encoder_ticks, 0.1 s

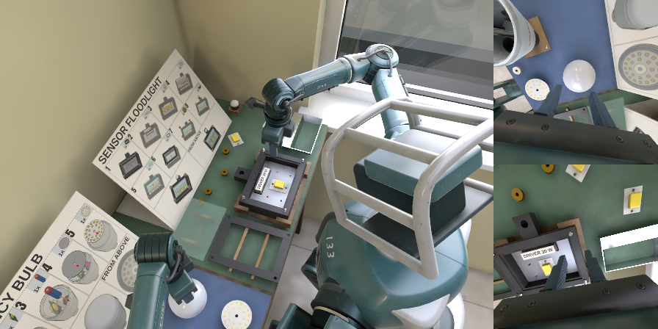R joints 97 56 -88 118 -83 95 52, 396 -222 866, 0 1 -100, 17 -99 0, 33. L joints 135 57 -124 121 -68 83 -53, 371 242 901, 0 0 -100, 95 -33 0, 50. Torso joints 242. Base. Camera 77 351 1721, 34 -46 -82, -84 -54 -5
3153,2690,1052,3387,1109,3131,2640,33,3582,2694,634,3427,1280,2991,1443,50,242,0,0,2048

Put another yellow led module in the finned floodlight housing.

3140,2728,1053,3283,1085,3140,2513,33,3582,2694,635,3427,1280,2991,1443,50,243,0,0,2048
